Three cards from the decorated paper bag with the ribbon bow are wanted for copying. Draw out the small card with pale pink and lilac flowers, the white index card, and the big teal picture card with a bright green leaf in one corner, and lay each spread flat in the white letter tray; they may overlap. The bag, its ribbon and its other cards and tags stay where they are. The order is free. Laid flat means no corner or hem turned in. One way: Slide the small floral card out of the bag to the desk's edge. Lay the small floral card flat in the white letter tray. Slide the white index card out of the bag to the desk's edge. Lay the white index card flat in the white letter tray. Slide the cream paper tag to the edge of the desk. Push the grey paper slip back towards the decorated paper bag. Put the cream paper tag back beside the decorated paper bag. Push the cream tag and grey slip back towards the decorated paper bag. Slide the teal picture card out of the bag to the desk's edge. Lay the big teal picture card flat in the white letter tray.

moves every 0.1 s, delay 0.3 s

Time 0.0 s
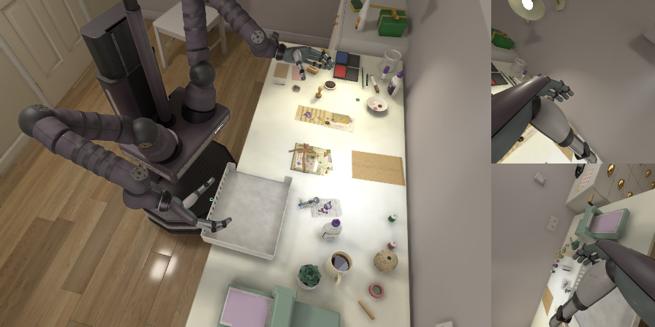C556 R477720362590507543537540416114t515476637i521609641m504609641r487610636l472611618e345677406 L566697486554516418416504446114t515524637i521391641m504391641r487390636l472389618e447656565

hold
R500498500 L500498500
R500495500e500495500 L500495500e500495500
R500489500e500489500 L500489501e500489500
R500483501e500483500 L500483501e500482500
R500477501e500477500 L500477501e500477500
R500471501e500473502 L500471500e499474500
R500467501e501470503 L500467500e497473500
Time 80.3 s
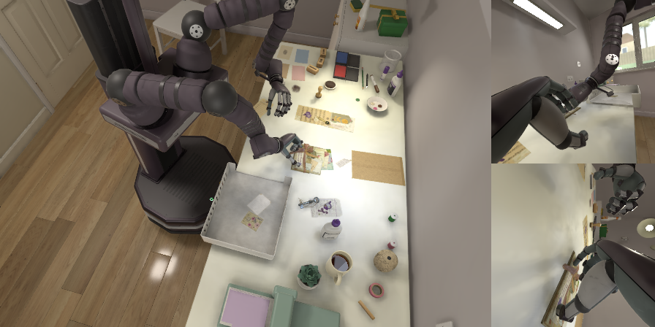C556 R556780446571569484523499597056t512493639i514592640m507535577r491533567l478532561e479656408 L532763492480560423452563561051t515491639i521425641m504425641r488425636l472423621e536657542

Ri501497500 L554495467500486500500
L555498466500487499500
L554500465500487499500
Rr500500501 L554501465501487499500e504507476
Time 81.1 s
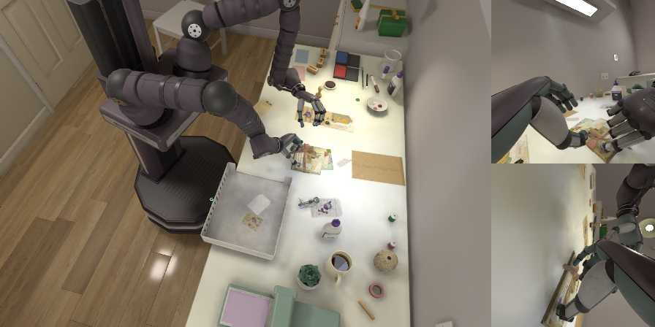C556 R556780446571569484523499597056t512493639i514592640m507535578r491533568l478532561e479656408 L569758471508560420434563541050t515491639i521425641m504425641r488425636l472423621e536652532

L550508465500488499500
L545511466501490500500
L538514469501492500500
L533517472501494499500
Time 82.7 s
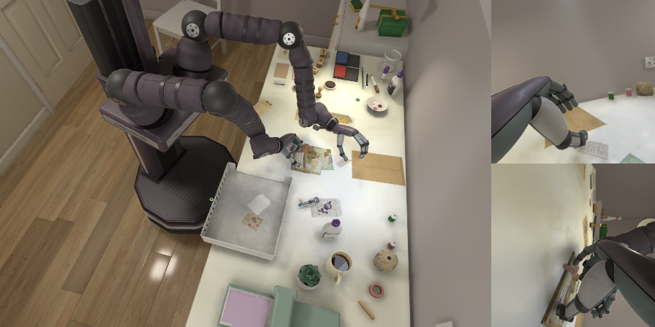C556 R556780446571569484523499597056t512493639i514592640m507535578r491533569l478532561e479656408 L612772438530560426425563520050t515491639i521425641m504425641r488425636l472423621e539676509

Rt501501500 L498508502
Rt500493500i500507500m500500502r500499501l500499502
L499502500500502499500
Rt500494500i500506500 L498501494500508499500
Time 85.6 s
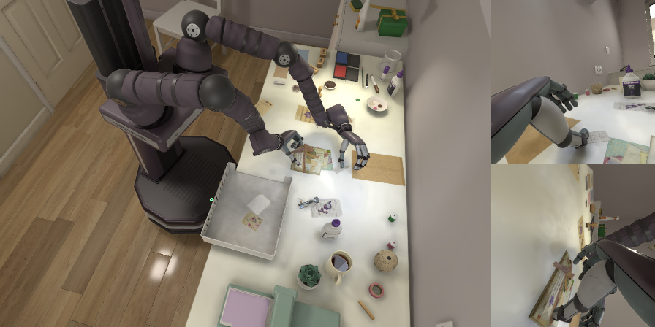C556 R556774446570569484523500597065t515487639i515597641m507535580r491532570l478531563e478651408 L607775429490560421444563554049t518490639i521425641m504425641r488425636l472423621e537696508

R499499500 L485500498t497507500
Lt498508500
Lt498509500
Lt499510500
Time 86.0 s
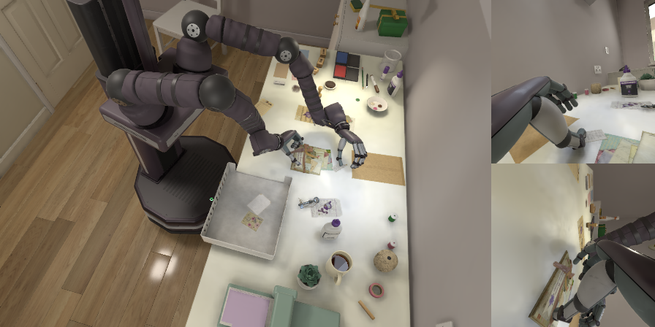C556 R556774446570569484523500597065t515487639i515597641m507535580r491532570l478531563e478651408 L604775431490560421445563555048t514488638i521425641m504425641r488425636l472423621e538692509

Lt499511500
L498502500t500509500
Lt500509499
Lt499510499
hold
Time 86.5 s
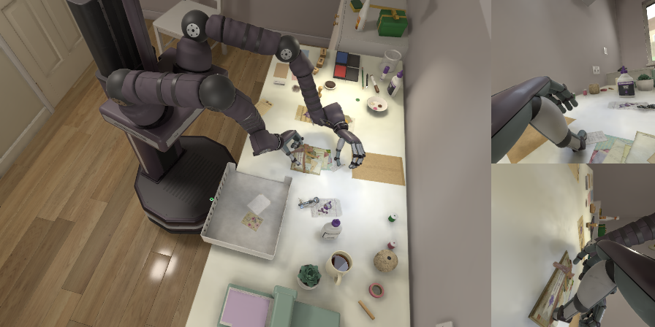C556 R556774446570569484523500597065t515487639i515597641m507535580r491532570l478531563e478651408 L603775430489560421445563555051t514491637i521425641m504425641r488425636l472423621e538691509

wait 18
R512498490497504501500
R524497480494507502500
R534495472491510503500
R537495469490512504500
R538494469490512504500
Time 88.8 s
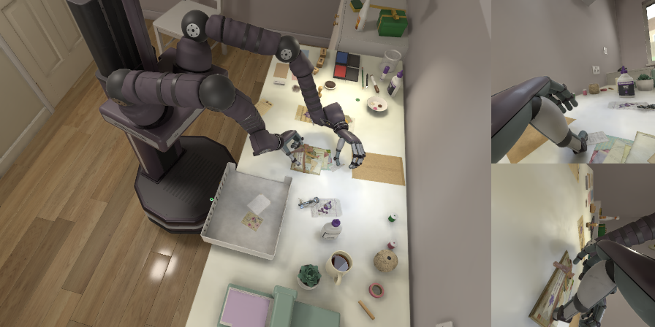C556 R556774445570569483524500597065t515487639i515597641m507535580r491532570l478531563e478651408 L603775430489560421445563555052t515492636i521425641m504425641r488425636l472423621e538691509

R538494469490512504500 Lt497508500
R538495468490512503500
R537495469490511503500
R531498475492510502500
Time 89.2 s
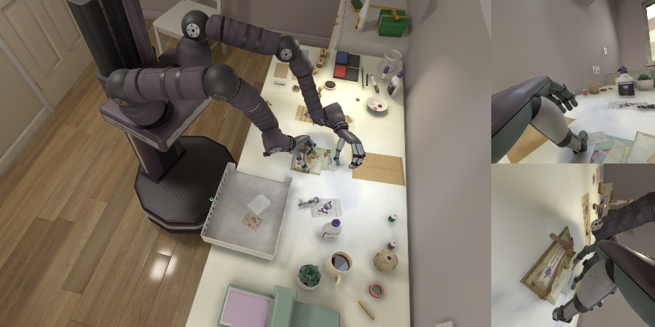C556 R566773436565570470533510594065t515487639i515597641m507535580r491532570l478531563e481649418 L603775430489560421445563555052t515492636i521425641m504425641r488425636l472423621e538691509

R524503481493508502500
R514511488
R506516494
R501513497
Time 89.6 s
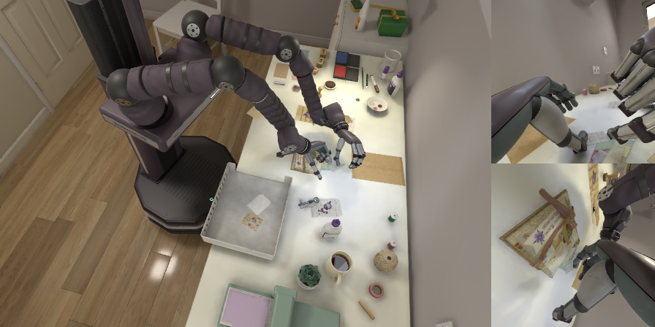C556 R580772423556568453545522586065t515487639i515597641m507535580r491532570l478531563e485652430 L603775430489560421445563555052t515492637i521425641m504425641r488425636l472423621e538691509

L498502500
L500502497
L502502494t497508500
L503502491
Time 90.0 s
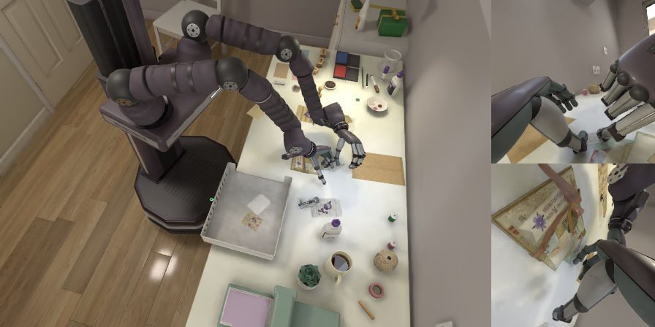C556 R583776420553567448549526583065t515487639i514597641m507535580r491532570l478531563e487658435 L603775430489560421445563555052t515492637i521425641m504425641r488425636l472423621e538691509

Ri502502500 L502502488
L501502487499500499500t495506500
L500503487
R498502500i502502500 Lt494505500
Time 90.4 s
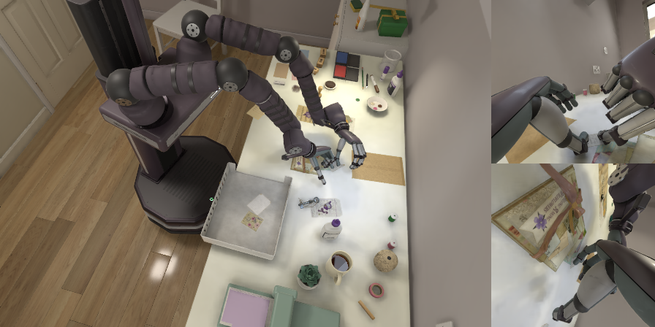C556 R583776420554567448549526584064t515487639i514596641m507535580r491532570l478531563e487658435 L603774430489561421445562556055t516495637i521425641m504425641r488425636l472423621e538691508

L498503494
Ri502503500
Lt493505500
Ri503503500
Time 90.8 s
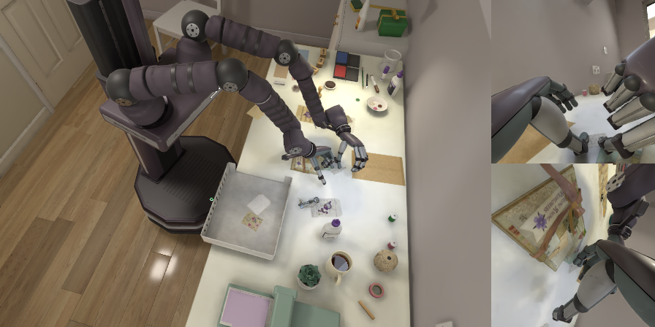C556 R583776420554567448549525584064t515487639i514596640m507535580r491532570l478531563e487658434 L604774426489561421445562556056t516496637i521425641m504425641r488425636l472423621e537694506

Ri503504500
R498502499i503504501
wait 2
Ri502505500
hold
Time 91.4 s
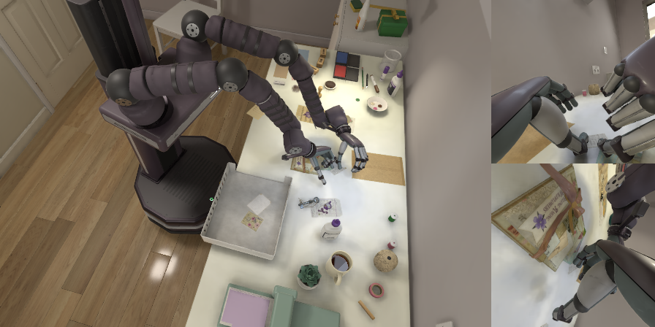C556 R583776420554567448549525583064t515487639i515596640m507535580r491532570l478531563e487658435 L604774426489561421445562556056t515496637i521425641m504425641r488425636l472423621e537693506

hold
hold
hold
Ri502506499
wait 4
Ri502506500
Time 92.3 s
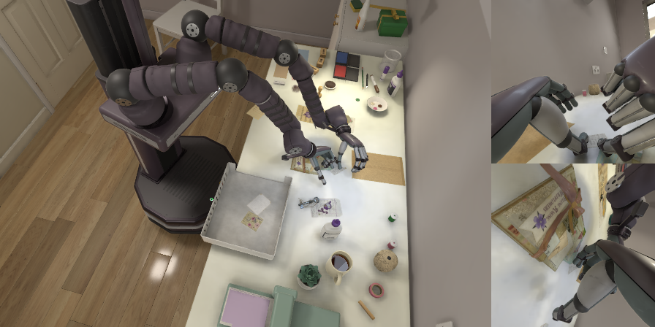C556 R583776420554567448549525584064t515487639i515597640m507535580r491532570l478531563e487658434 L604774426489561421445562556055t515496637i521425641m504425641r488425636l472423621e537693506

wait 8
R498498500i502507500 L497504502
R498495500 L496504505
R498495500i502506500 L495504509
L495503511
Ri500499500 L495502512t494508499
Ri498496500 L495502512
R498504500i498495500 L496502509
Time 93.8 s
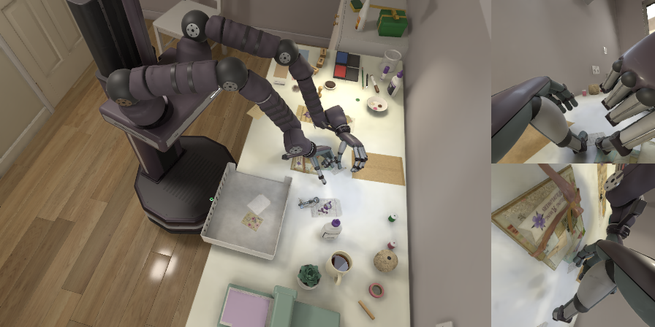C556 R583775420553567448549526583067t515487639i517603641m507535580r491532570l478531563e487657435 L603774426489560421445563555052t515492637i521425641m504425641r488425636l472423621e537693507

R497509500i499496500
R497509499 Lt496509500
hold
L500502499t497509500
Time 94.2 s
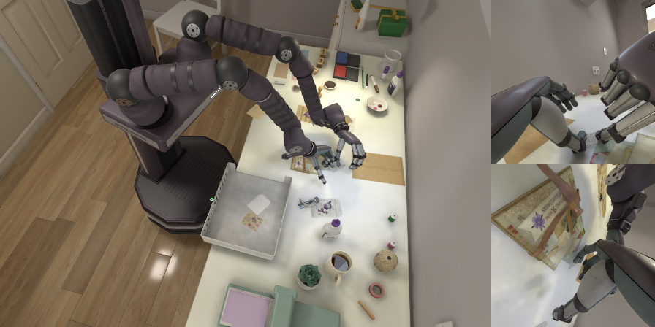C556 R583775420553567448549526583066t515487639i515599641m507535580r491532570l478531563e487657435 L603774430489560421445563555052t513492637i521425641m504425641r488425636l472423621e538691509

L502502496
Ri503501501 L503502493t498508500
L503502491
Ri504501501 L502503490
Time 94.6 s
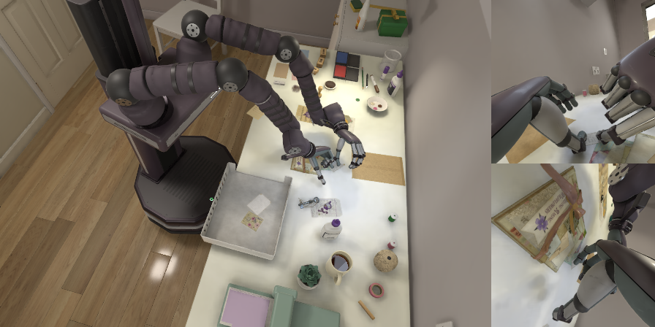C556 R583776420554567449549525584064t515487639i513597640m507535580r491532570l478531563e487658434 L603774430489560421445563555052t513492637i521425641m504425641r488425636l472423621e538691509

R498504498 L501503489
L500503489
Ri504501500 L500503489
Ri504502500 L499503491
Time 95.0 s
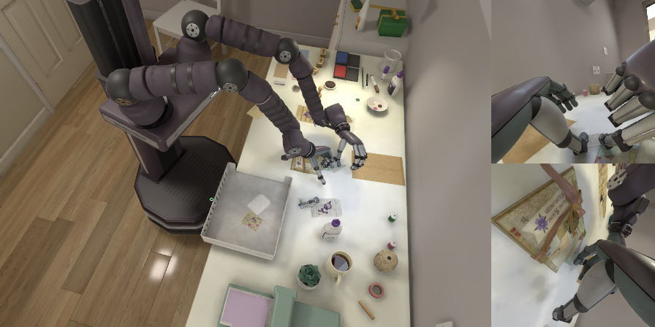C556 R583776420554567449549525584064t515487639i513596641m507535580r491532570l478531563e487658434 L604774428489560421445562556055t515495637i521425641m504425641r488425636l472423621e537693508

R497504498
Ri504502501
hold
Ri505502501
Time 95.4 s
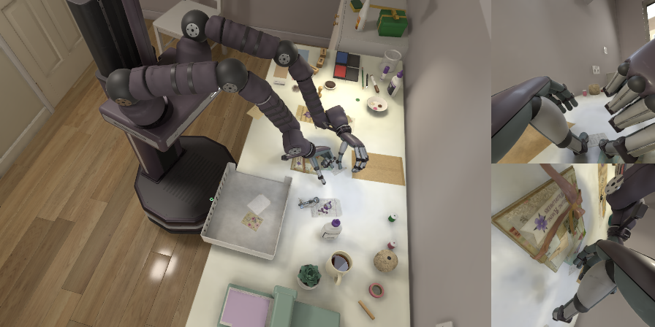C556 R583776420554567449549524584064t515487639i514596640m507535580r491532570l478531563e487658434 L605774425489561421445563556055t515495637i521425641m504425641r488425636l472423621e537694506

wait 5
Ri504503500
hold
Lt495505500
hold
hold
hold
hold
Ri505503501
hold
hold
hold
hold
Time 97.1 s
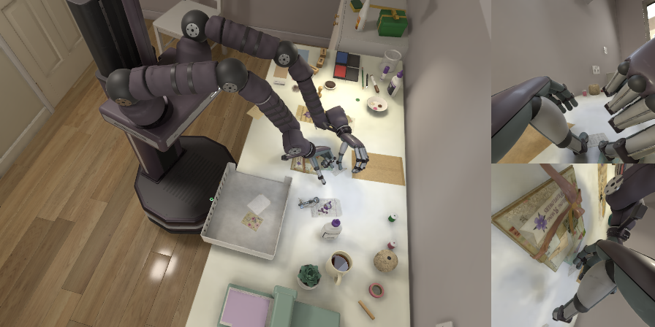C556 R583776420554567449549524584065t515487639i515597641m507535580r491532570l478531563e487658434 L605774425489561421445563556055t515495637i521425641m504425641r488425636l472423621e537694506

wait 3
Ri504503500
hold
R497502497
R498496495 L498502499
R500494490
R503496483
R504501482
R503508487
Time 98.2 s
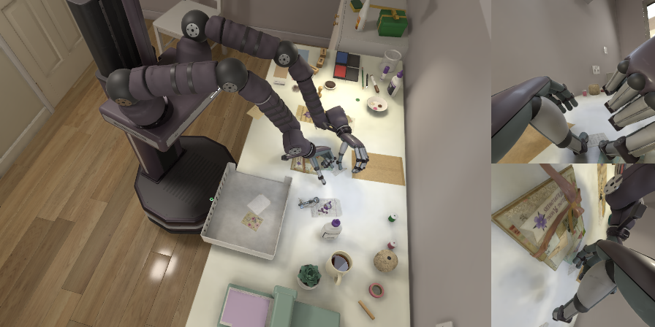C556 R583775420554567449549525584066t515487639i517600641m507535580r491532570l478531563e487658434 L605774425489561421445562556055t515495637i521425641m504425641r488425636l472423621e537694506

R500510495i500498500
Ri500498501
R498508498i500499501
hold
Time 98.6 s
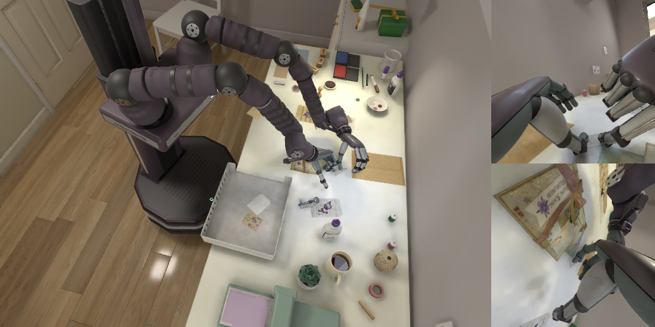C556 R584775415554567449549525584066t515487639i517599640m507535580r491532570l478531563e486658430 L604774425489560421445563556055t515495637i521425641m504425641r488425636l472423621e537694506

hold
hold
hold
Lt496505499
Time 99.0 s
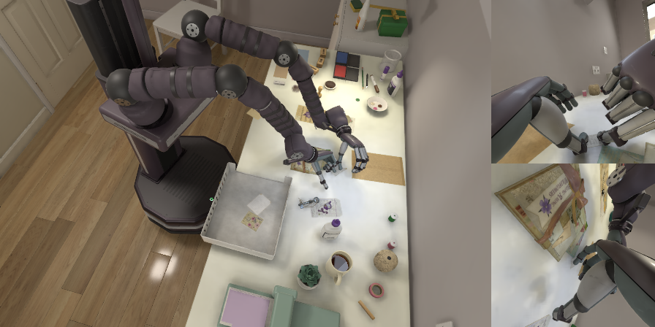C556 R585776415554567449549524584064t515487639i514596641m507535580r491532570l478531563e486660429 L604774425489560421445563555055t515495637i521425641m504425641r488425636l472423621e537694506

Ri504502500
Ri504503500
hold
Ri504503501
Ri505503501 Lt497505500
hold
hold
Ri505503501
hold
hold
Ri505504500
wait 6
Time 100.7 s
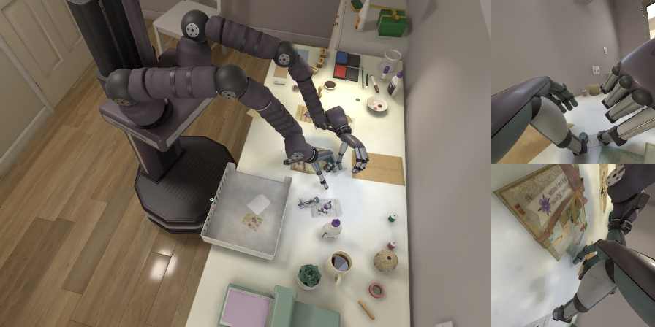C556 R585776415555567449549524584065t515487639i515597640m507535580r491532570l478531563e486660429 L604774425489560421445563555055t515495636i521425641m504425641r488425636l472423621e537694506

hold
Ri504504500
L499502498
Ri504505501 L500502495
L501502492t497505500
L502502490500499500500
L502502489500498499500
L501502488499496499500
L500502489499495499500
hold
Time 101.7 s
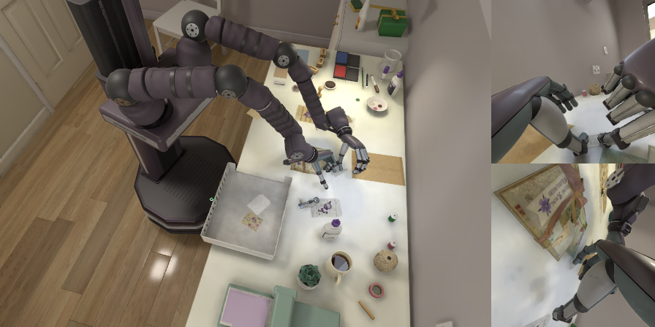C556 R585776415555567449549524584064t515487639i515597641m507535580r491532570l478531563e486660429 L605774423489561421445562556056t515496636i521425641m504425641r488425636l472423621e536695505

Ri504505500
L498502498
hold
hold
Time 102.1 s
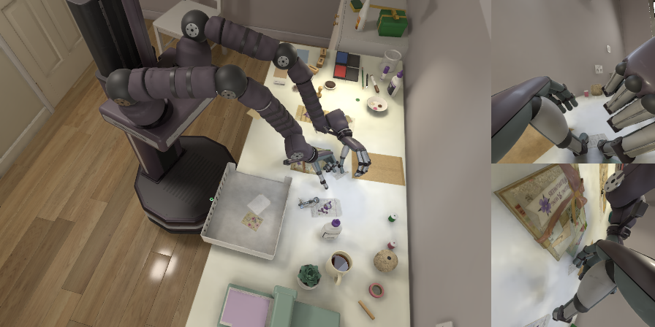C556 R585776415555567449549524584065t515487639i515597641m507535580r491532570l478531563e486660429 L606774420492561421443563553056t515496637i521425641m504425641r488425636l472423621e536695503

hold
Ri504506499
hold
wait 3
Ri504505501
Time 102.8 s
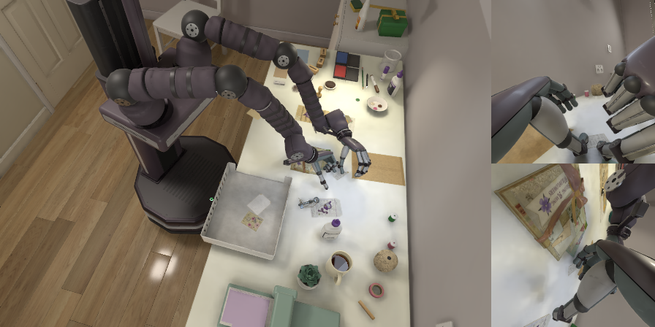C556 R585776415554567449549524584065t515487639i515598640m507535580r491532570l478531563e486660429 L606774420493561421443563553056t515496637i521425641m504425641r488425636l472423621e536694503

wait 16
Le501506507
Lt498505500e501507511
R495501501 L498500499
R491491503499499502500 L498495499
R480487512501497501500 L497492499499496500500
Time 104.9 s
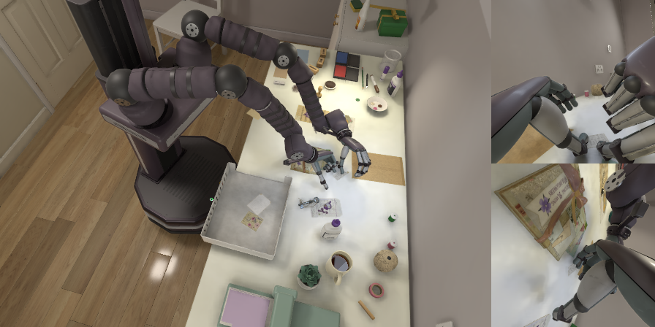C556 R585776415555567449549524584065t515487639i515597641m507535580r491532570l478531563e486660429 L606774420493561421443563553056t515496637i521425641m504425641r488425636l472423621e536694504

R466488523504494499500 L494491499499492499500t498504500e505480509
R454492532506491498500i499498500e488473476 L492492499499486499500
R447497536507490497500i496496500e487478471 L490494499500483499500t501495502
R445499537508490497500i496496500 L488497498500481500500t502491503
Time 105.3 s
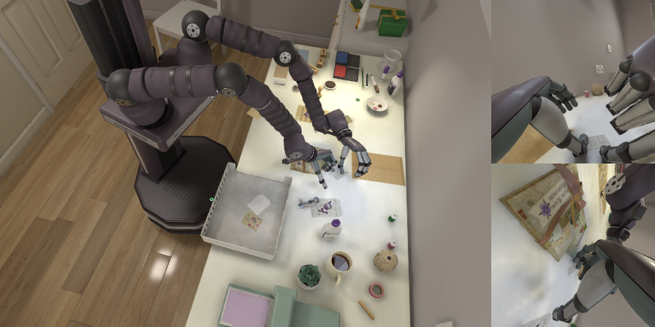C556 R582775416554567450548524584067t515487639i518602641m507535580r491532570l478531563e486656429 L606773420493561421442562553058t514499637i521425641m504425641r488425636l472423621e537693506

R445500538509490497500i498497500 L487499498501480500500
R445500539509490497500 L486500498500479500500
R445500538509490497500 L487500498501479500500t500498500
R445501538509489497500 L488501498501479500500
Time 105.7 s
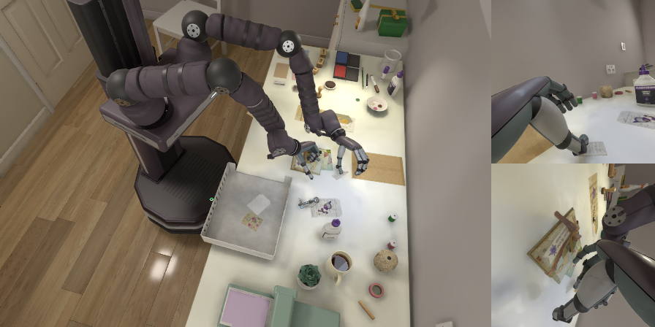C556 R570773426560569459541518589066t515487639i516599641m507535580r491532570l478531563e481648421 L605772420506560420436563543058t513498638i521425641m504425641r488425636l472423621e539684509

R445501538509489497500 L489502498501480500500t500499500
R454501532507491497500 L490505498500484500500
R470500520 L493510499
L496511500
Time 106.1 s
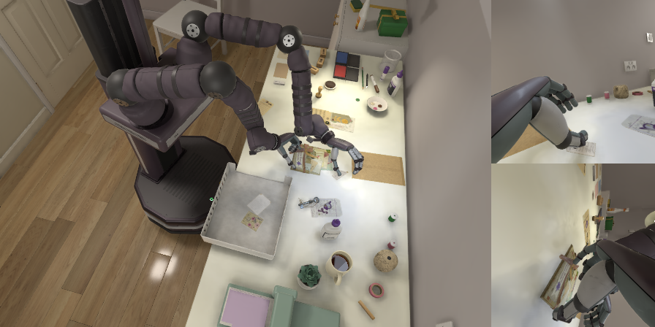C556 R550774441567570474529507595065t515487639i515597641m507535580r491532570l478531563e478645414 L601772419526560424427563524051t515491640i521425641m504425641r488425636l472423621e539679507

hold
L500503501
hold
L500501501501504500500t499502500
